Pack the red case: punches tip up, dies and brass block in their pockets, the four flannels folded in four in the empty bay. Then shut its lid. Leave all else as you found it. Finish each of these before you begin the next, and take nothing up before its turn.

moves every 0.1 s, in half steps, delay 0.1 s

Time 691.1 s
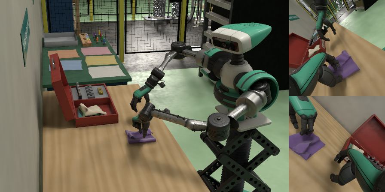C524 R498716681500600499408500461044t515518624i524576625m506576625r490540566l479539559e555655769 L502725627498600506526507404023t515472624i523435626m506435625r490459565l478461560e581677564

L507522506t500496500i500506500m500505500
L507526506t500497500i500506500m500505500
L505526503t500497500m500505500
L503520503t500497500m500504500
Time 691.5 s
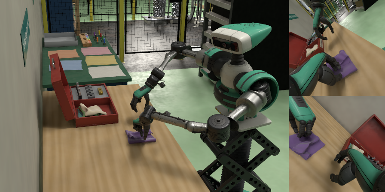C524 R498716681500600499408500461044t515518624i524576625m506576625r490540566l479539559e555655769 L503729628499600507527507404013t515468624i524441626m506440625r490459565l478461560e581679564

L502516502t500496500
L502514500t500496500
L502510500t500499500i500502500m500501500
Lt500493498i499506498m500505498r500500499l501500499
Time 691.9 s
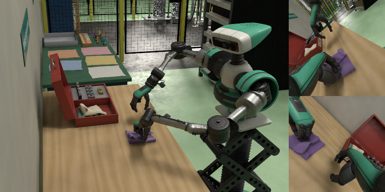C524 R498716681500600499408500461044t515518624i524576625m506576625r490540566l479539559e555655769 L503733629499600507527507404005t515464624i523444626m506444625r490459565l478461560e582681565

L500500500t500499500i500502500m500501500r500501501l501500500
L500500500i500498500m500499500
Lm500497501r500500501
hold
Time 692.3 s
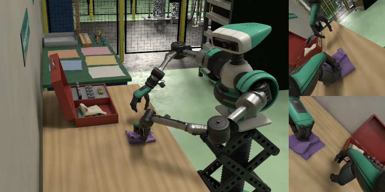C524 R498716681500600499408500461044t515518624i524576625m506576625r490540566l479539559e555655769 L503733629499600507527507404002t515462624i523446625m506445625r490460566l479461560e582681565

hold
L500500500
L500502500
L500506500
L500506500
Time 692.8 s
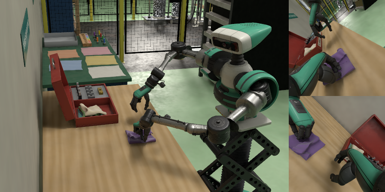C524 R498716681500600499408500461044t515518624i524576625m506576625r490540566l479539559e555655769 L503733629499600507527507404003t515462624i523444625m506444625r490460566l479461560e582681565

L502504500
L502502500
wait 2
L500502502t500507500i500494500m500494500
L499504504t500514500i500487500m500488500
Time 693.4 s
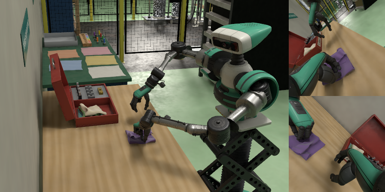C524 R498716681500600499408500461044t515518624i524576625m506576625r490540566l479539559e555655769 L503734629499600507527507404003t515462624i523444625m506444625r490460566l479461560e582682565

L499504506t500522500i500482500m500483500
L499504506t500528499i500482500m500482500
L499504504t500533498i500483500m500482500
L499506504t501535496i500483500m500482500
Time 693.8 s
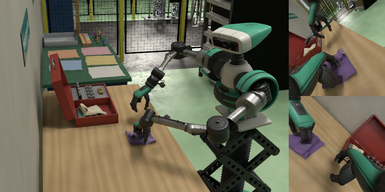C524 R498716681500600499408500461044t515518624i524576625m506576625r490540566l479539559e555655769 L503734630499600507526507404036t515478623i523427625m506428625r490460566l479461560e581682566

L497506503t501535495i500482500m500482500
L497506505t501531494i500482500m500482500
L499504506500500500500t501525492i500483499m500483500
L499502506t501514494
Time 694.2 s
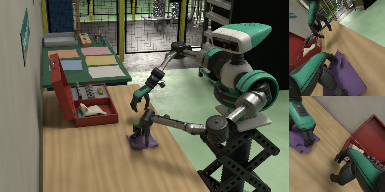C524 R498717681500600499408500461044t515518624i524576625m506576625r490540566l479539559e555655769 L503735631499600506526506404096t516519619i523404626m506405625r490460566l479461560e581682567

L499502506t500510494
L499502506t500505497
L499502506t499498501
L498502508t499486507
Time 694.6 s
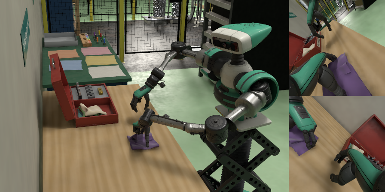C524 R498716681500600499408500461044t515518624i524576625m506576625r490540566l479539559e555655769 L502735632499600506526506404096t516530615i523394624m506394625r490460566l479461560e580682568

L498502508t499484507
L498504508t499482507
L498506508t500483507
L498508508t500483506
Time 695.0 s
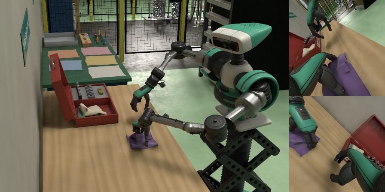C524 R498716681500600499408500461044t515518624i524576625m506576625r490540566l479539559e555655769 L502735633499600505527506404096t515522619i523394624m506394625r490460566l479461560e579682569

L498506508t500483506
L498508508t501483505
L498506508t501484505
L498506508
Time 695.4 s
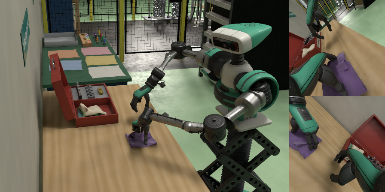C524 R498716681500600499408500461044t515518624i524576625m506576625r490540566l479539559e555655769 L501735635499600505527505404096t514514621i523394624m506394625r490460566l479461560e579682570

L498506508t501490503
L498506508t501495501
L498506508t501499500
L498506508t500503499
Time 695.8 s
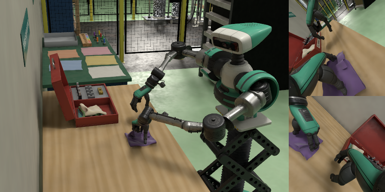C524 R498716681500600499408500461044t515518624i524576625m506576625r490540566l479539559e555655769 L501734636499600505527505404096t515509622i523394624m506394625r490460566l479461560e578682570

L498504508t500506499
L498504508
L499504506
L499504506
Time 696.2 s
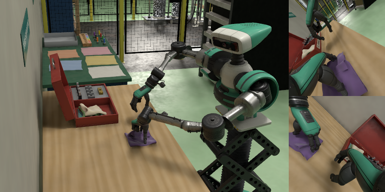C524 R498716681500600499408500461044t515518624i524576625m506576625r490540566l479539559e555655769 L501735638499600505526505404096t514516620i523394624m506394625r490460566l479461560e577682571

L499504506
L498504508
L498504508
L498504508
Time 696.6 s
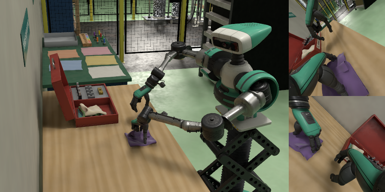C524 R498716681500600499408500461044t515518624i524576625m506576625r490540566l479539559e555655769 L500735639499600505527505404096t514519619i523394624m506394625r490460566l479461560e577682572

L498504508
L498504508
L499504506
hold
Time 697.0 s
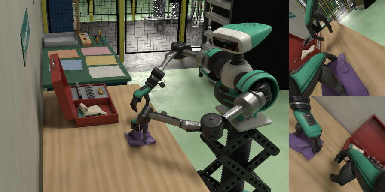C524 R498716681500600499408500461044t515518624i524576625m506576625r490540566l479539559e555655769 L500735640499600505526505404096t514520618i523394624m506394625r490460566l479461560e576682573

hold
hold
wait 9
L500496500t501488505i500507501m500504500
L500492500t501481505i500513501m500510500
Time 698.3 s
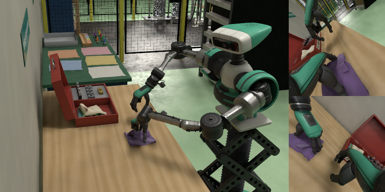C524 R498716681500600499408500461044t515518624i524576625m506576625r490540566l479539559e555655769 L500735641499600505527505404096t514520619i523394624m506394625r490460566l479461560e576682574

L500486500t501480505i500515501m500512500
L502480500t500484503i500512500m500512500
L502474500i500512500m500512500
L502474500i500512500m500512500
